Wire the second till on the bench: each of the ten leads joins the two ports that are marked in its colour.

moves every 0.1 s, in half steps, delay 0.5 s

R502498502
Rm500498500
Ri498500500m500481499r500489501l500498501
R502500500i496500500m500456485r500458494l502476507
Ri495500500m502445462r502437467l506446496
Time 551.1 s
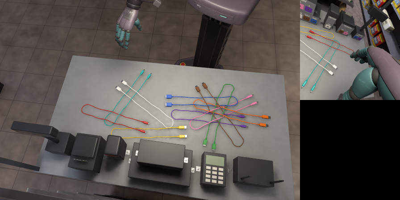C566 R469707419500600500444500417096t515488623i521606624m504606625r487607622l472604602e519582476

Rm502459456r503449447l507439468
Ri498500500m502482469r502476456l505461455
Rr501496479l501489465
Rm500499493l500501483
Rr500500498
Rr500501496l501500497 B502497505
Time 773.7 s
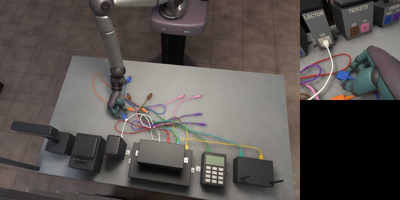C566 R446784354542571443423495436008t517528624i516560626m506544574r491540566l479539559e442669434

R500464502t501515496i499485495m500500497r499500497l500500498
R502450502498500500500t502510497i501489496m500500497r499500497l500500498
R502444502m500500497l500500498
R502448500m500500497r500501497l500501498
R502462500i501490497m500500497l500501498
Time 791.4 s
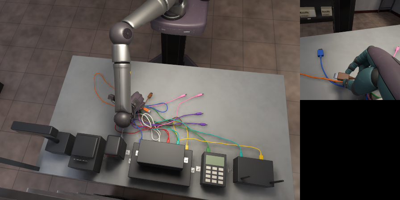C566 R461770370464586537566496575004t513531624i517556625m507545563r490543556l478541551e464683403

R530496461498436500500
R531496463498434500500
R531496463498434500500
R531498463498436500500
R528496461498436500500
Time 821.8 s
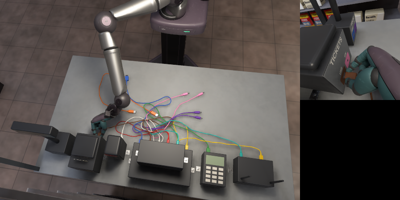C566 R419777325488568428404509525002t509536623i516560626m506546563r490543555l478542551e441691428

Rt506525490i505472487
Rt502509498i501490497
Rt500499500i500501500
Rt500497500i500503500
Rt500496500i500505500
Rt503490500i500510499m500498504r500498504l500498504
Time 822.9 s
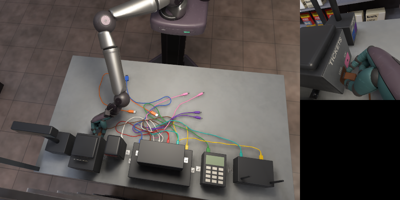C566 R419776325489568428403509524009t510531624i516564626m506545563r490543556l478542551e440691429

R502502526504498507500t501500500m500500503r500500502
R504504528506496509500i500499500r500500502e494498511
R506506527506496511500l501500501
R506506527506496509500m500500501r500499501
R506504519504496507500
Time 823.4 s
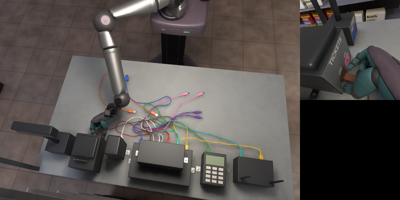C566 R419777326488568428403509524018t514524624i515570625m506544572r490541563l478540557e440691430

Rl500499501
hold
hold
R504500501
R508500500
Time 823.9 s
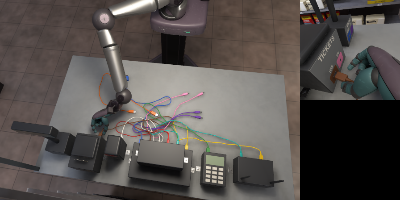C566 R420778331486570430402502521017t515524624i515570625m506544574r490540566l479540559e439690432

R513502501
R513500501
hold
R506498501
hold
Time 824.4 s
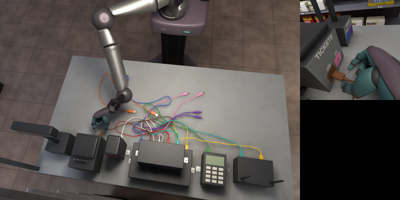C566 R420778332486571431402500521017t515524624i515570625m506544574r490540566l478539560e439690431

hold
hold
Rt500505500i500496500
hold
Rt500505500i500496500
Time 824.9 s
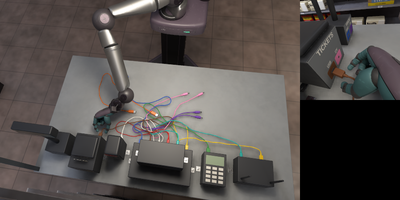C566 R422779332486571431402500521017t515524624i515570625m506544574r490540566l478539560e439690431

Rt500504500i500496500
Rt500504500i500496500
Rt500504500i500495500
Rt500504500i500495500
Rt500504500i500495500
Rt500504500i501495500
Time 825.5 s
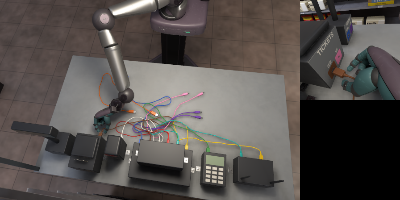C566 R422779332486571431402500521009t515530624i515565625m506544574r490540566l478539560e439690431

Rt500504500i501495500
Rt500505500i501495500
Rt499500500i501494500
Rt500504499i500495499
Rt501512496i502488496m500500498r500501498l500501498
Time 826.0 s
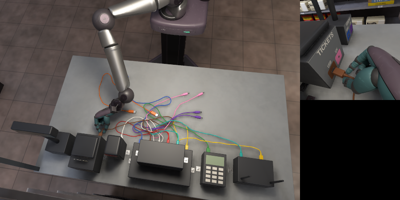C566 R422779332486571431402500521000t515535624i516558626m506544574r490540566l478539560e439690431

Rt502519494i503483493m500500497r500500497l501500497
Rm500500497r500500497l501501497
Rt501515495i502485494m500500497r500500497l501501497
R502498500500500502500t501517494i502483493m500500497r500500497
Rt501518493i502481492m500500497r500500497l500500498
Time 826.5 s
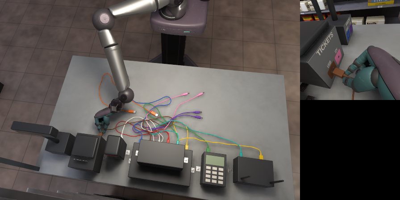C566 R422779332486571431402500521000t515537625i516554626m506544574r490540565l478539559e439690431

Rt501517494i502483493m500500497r500500497l500500498
R502498498500500500500t501518493i500481492m500500497l500500498
Rt500519493m500500497r500501497l500501498
Rt502516494i503483493m500500497l500501498
Rt501518493i501481492m500500497l500501498
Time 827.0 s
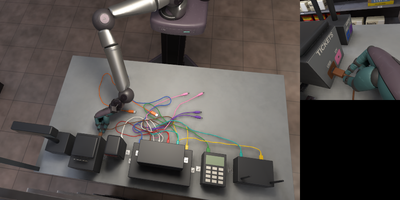C566 R422779332485571431402500521000t516538625i519554626m507544569r490540561l479540555e439690431

Rt500519493m500501498r500501499
R500498500t502518493i503482492m500501498
R496496501i503482493r499501499
R492496500t502519493i503481492r499501499
R489496498
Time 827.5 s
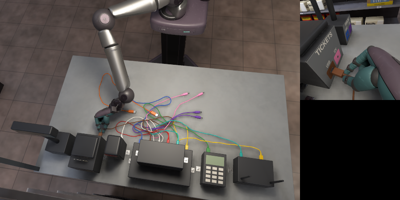C566 R422779332485571431402500521000t515538625i517554626m507544564r490541557l478541552e439690430

R489496496r500501500
R497494486i497482492
R504496483
R508498482
R507500486
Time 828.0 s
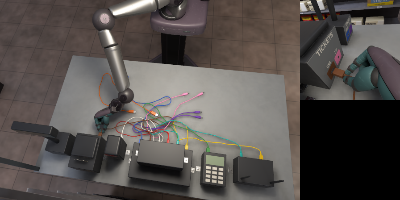C566 R420779333485571431402500522000t517538625i523553626m507545562r490542556l478541551e439690431

R507500484
R508500482
R508500480
R509498477
R509498476
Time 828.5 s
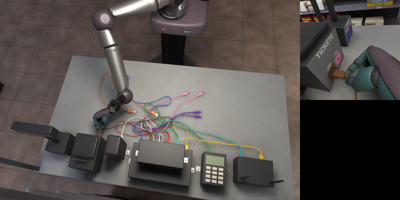C566 R420778332485571431402500522000t511539624i516554626m507545562r490543556l478541551e440690430

R511498473
R510498471
R508498470
R507498468
R507496466
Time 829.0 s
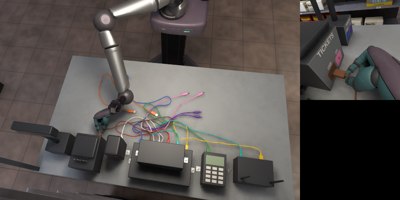C566 R421779331484571432403500522000t510539624i516555626m507545562r490543556l478541551e440690429

R507496466
hold
hold
R505500468
R503498467
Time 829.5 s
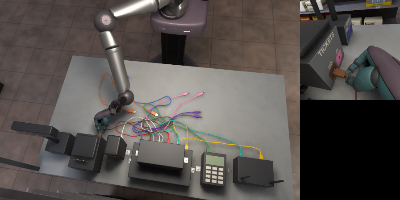C566 R421779330483571432403499523000t510540624i516555626m507545562r490543556l478541551e441691428

R503498467
hold
hold
R507500474
R506500478
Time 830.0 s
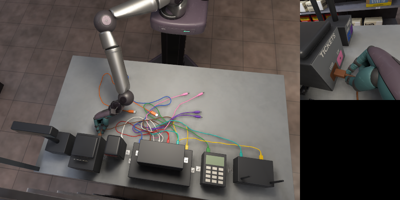C566 R420778330483571432403499523000t510541624i516556626m507545562r490543556l478541551e441691428

R505500485
R506500489
R505500493
R503500497e495506507
R505500503
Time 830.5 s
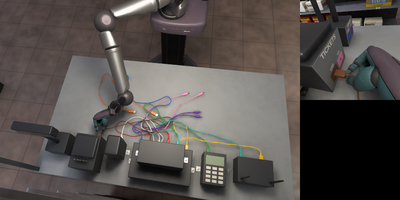C566 R420778330483571432403499523000t510541623i516556627m507545562r490543556l478541551e441690428

R503500505
R503500505
hold
hold
hold
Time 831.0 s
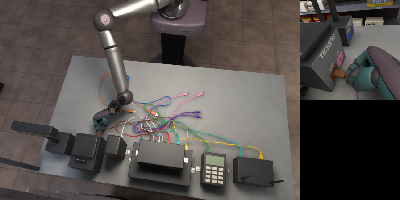C566 R420778330484571431402499522000t511541624i516556626m507545562r490543556l478541551e440690429

Rt504514495i503482493m500500501
R503498503t503503498i501494497m500500504r500500503l500499501
Rt502490500i499507499m500499509r500497506l501498506
Rt502486500i499512499m500499507r500498505l501498505
Rt501485500i498513499
Rt500492501i499508500m500500502r500500502l500500502
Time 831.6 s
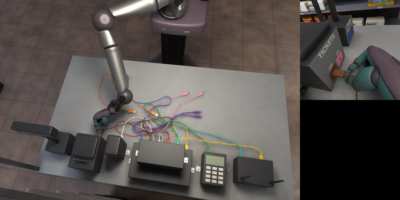C566 R420778331485571431402500521000t513541624i516556626m507545562r490543556l478541551e439690430

Ri499502500m500500502r500500502
Rr500500502l500500502
R502488510t500501500i500499500m500500502r500500502
R505472523r500500502l500500502
R518456543500494500500m499500502r500500502
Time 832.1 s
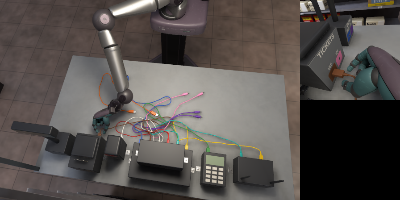C566 R420778331485571431402500521015t515525624i515568625m507544571r490541562l479539556e439690431

R535446560500482500500
R555454566500468502500l501500500e479444572
R574470560500454502500e480456576
R588488548500444502500e481472574
R595496541500438502500
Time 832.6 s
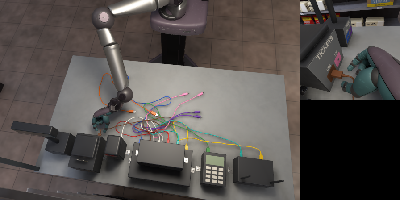C566 R421775334486571431402500520015t515526625i515568625m507544574r490541565l478539559e438686433

R597498540498436502500
R597498540498436502500
R597500540498438502500
R596500538498438502500
R596502536498438500500
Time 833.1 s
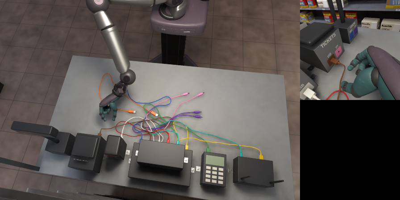C566 R437769346507571430401498488015t515526625i515568625m506544574r490541566l479539559e434677448

R594506535498436500500
R589510534498438500500
R582516531498444502500
R569518526498452502500
R553516519500462500500
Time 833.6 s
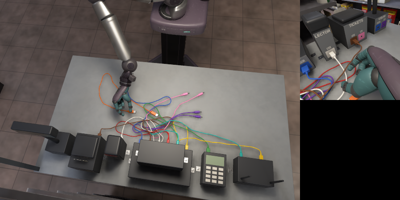C566 R458769355537571440417496445015t515526625i515568625m506544574r490541566l479539559e431677461

R537510512500474500500
R520504508
hold
hold
R502500502
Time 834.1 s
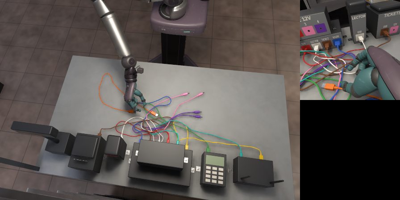C566 R475772361556571458444495417015t515526625i515568625m506544574r490541566l479539559e429686470

hold
R504502499
R516510490
R533522481
R540538475498500498500
R538546475e499556459
R527546484e501558477
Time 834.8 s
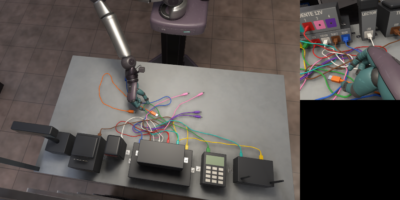C566 R478773362559571461449495414015t515526625i515568625m506544574r490541566l479539559e429688471

R517538492
R508524498
hold
R502504502
hold
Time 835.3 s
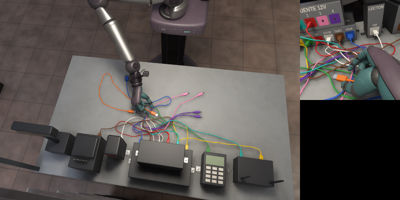C566 R484780358559570461449495414015t515526625i515568625m506544574r490541566l479539559e429696463

Rt498499500
hold
Rt498505500i500496500
hold
Ri500495500
Rt498505500i500495500
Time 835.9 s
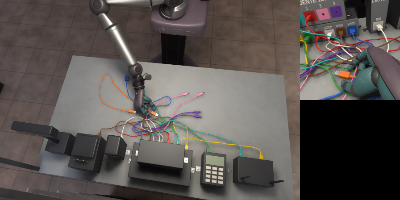C566 R485784358559570461449495414014t517527624i515568625m506544574r490541566l479539559e430699463

Rt498505500i500494500
Rt498505500i500493500
Rt499506499i501492499
Rt499506499i501491499
Rt499504499i501492498
Rt500513496i502484495m500500498r500500498l500500498
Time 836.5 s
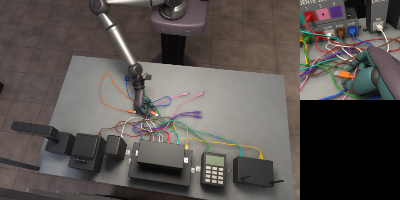C566 R485783357559570460449494414006t516533625i515565626m506544574r490541566l479539559e430699463

Rt501522491i504475490m501500497r500500497
Rt501525490i504473489l501500497
R502496502t501524490m500500497r500500497
R502482500m500500497r500500497l501501498
R502466500m500500497l500500498
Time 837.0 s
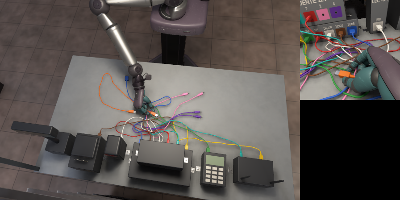C566 R485783357559570460449494414001t516536625i516561626m506544574r490541566l479539559e430699463

R502448502t502517494i501480493m500500497r500500497l500500498
R502444502t502511496i501486495m500500497l500500498
R500448502i501486495m500500497r500501497l500501498
R502462502m500500497r500501497l500501498
Rt502513496m500500497l500501498
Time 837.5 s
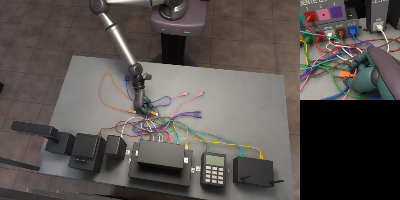C566 R485781357559570461449495414000t514537624i517560626m506544569r490540561l479540555e429697463

R502490502
Rm500501498r499501499l500501499
hold
hold
R515484495t502515496i503485495r500501499
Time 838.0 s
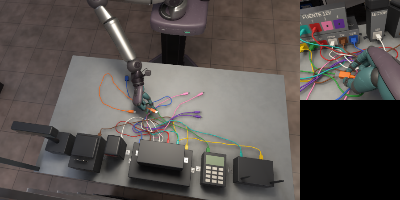C566 R486772357559570461449495414001t514535625i515560626m507544565r490541557l479541552e430687462

R534468487500502500500t502518494i503482493
R556452476500506500500t502519494i503481493
R573444470500512500500
R596448463500526500500e543438378
R616458460500540498500
R630476459500552498500t503520492i504479492
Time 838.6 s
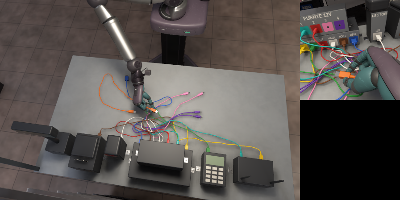C566 R487771357559570461449495414002t514535625i516560626m507545563r490542556l478542551e430684460

R635490461500558500500t504524491i505476490
R639498460500560500500t504527489i505473488
R639500460500562500500t505530487i506470486e638588323
R641502461500562498500t505533484i507467483
R641502459500562498500t506536482i508464481
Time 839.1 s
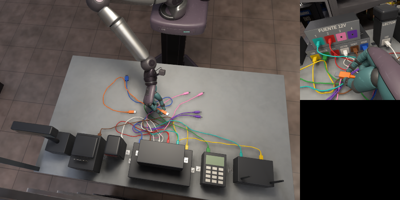C566 R505760349553569451435495424001t514535625i515560626m507545563r490543556l478542551e441674433

R642504457500562498500
R637508454500564498500e710564409
R628520448500564498500t506532484i507467483r500501500e719540434
R618532440500562500500t504525490i505474489m500501499r500501499l500501499e723514460
R598544432500554498500t503517494i503481493e705518482
